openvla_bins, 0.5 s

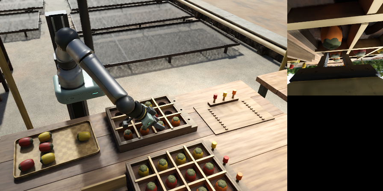R 73 133 1076, 66 43 61, -34 -55 76, 43. Base. Camera 802, -1 -81 -59

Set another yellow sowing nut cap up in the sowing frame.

116 109 108 128 128 128 100 128 128 128
